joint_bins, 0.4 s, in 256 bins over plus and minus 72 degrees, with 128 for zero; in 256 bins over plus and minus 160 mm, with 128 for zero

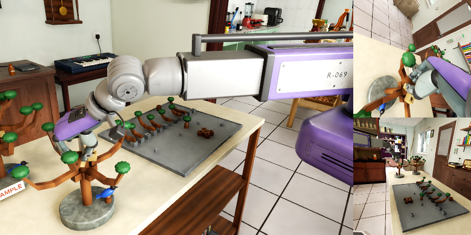R joints -66 87 128 -21 -51 5, 390 635 193, 27 -14 -95, 46 89 0, 7, tips 15 36 121, 23 58 122, 6 58 123, -8 28 64, -17 31 56. Torso joints 706. Base. Camera -132 765 531, 72 -55 -42, -59 -81 5

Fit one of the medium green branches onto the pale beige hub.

128 128 128 128 128 128 0 128 128 128 128 128 128 128 128 128 128 128 128 128 128 128 128 128 128 128
